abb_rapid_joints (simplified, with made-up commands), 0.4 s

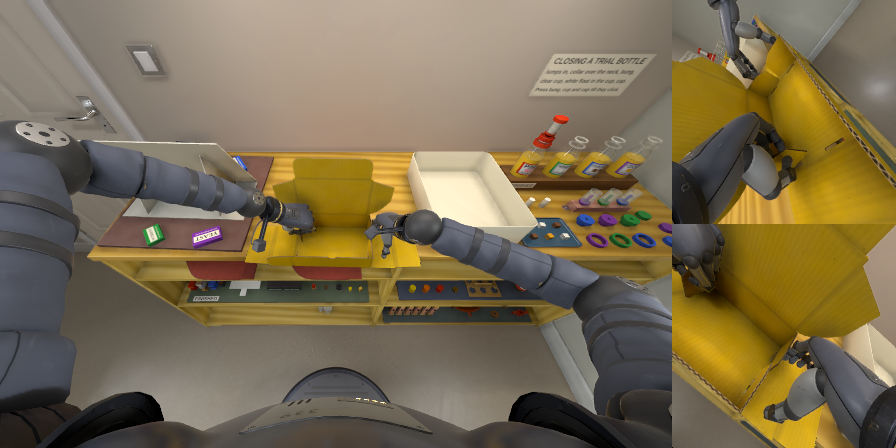R joints 46 45 -68 113 30 -66 59, 511 -129 891, -1 8 -100, 98 18 0, 77, tips 15 0 125, 20 91 125, 4 93 125, -13 94 122, -27 92 108. L joints 98 29 -140 91 -27 7 92, 558 103 872, 31 2 -95, -7 100 0, 0, tips 20 -33 108, 20 -47 105, 7 -45 63, -10 -43 56, -22 -41 51. Torso joints 755. Base. Head 0 52. Camera 125 0 1460, 62 0 -78, 0 -100 0
T_ROB_R: MoveAbsJ [45.8,44.8,-68.0,113.0,30.0,-65.6,58.8], v10, fine, tool0;
T_ROB_R: g_MoveTo 76.8;
T_ROB_R: Set_thumb [14.7,0.1,124.6];
T_ROB_R: Set_index [19.9,90.7,125.4];
T_ROB_R: Set_middle [3.9,93.1,125.4];
T_ROB_R: Set_ring [-12.9,93.7,121.7];
T_ROB_R: Set_little [-27.2,91.8,108.2];
T_ROB_L: MoveAbsJ [98.2,28.8,-139.9,91.1,-27.3,6.8,92.0], v10, fine, tool0;
T_ROB_L: g_MoveTo 0.0;
T_ROB_L: Set_thumb [19.8,-33.0,108.1];
T_ROB_L: Set_index [20.1,-46.9,105.1];
T_ROB_L: Set_middle [6.7,-44.9,62.8];
T_ROB_L: Set_ring [-10.3,-42.7,55.7];
T_ROB_L: Set_little [-22.0,-41.5,50.6];
Set_torso [754.8];
Set_base [0.0,0.0,0.0];
Set_head [0.0,51.7];

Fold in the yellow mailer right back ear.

T_ROB_R: MoveAbsJ [46.0,44.0,-68.3,112.1,30.2,-65.5,58.4], v20, fine, tool0;
T_ROB_R: g_MoveTo 77.7;
T_ROB_R: Set_thumb [14.8,0.2,124.6];
T_ROB_R: Set_index [22.5,92.8,125.5];
T_ROB_R: Set_middle [3.9,93.2,125.4];
T_ROB_R: Set_ring [-12.4,92.8,122.1];
T_ROB_R: Set_little [-27.6,94.8,107.2];
T_ROB_L: MoveAbsJ [94.7,28.8,-138.0,88.4,-27.7,7.5,90.5], v40, fine, tool0;
T_ROB_L: Set_thumb [19.8,-49.8,95.2];
T_ROB_L: Set_index [24.0,-30.2,92.2];
T_ROB_L: Set_middle [6.7,-44.8,62.9];
T_ROB_L: Set_ring [-10.6,-42.3,55.9];
T_ROB_L: Set_little [-21.5,-41.3,50.7];
Set_head [0.1,51.6];
